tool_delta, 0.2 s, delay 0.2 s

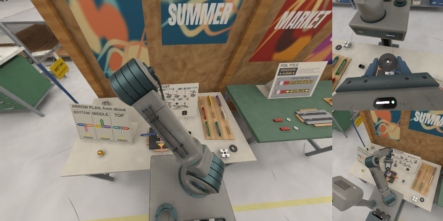R -42 545 365, 25 69 -68, -94 1 -34, 53. Base. Camera 834, 0 80 61, 100 0 0

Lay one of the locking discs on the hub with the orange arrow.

R456501542500500500490 B500500500
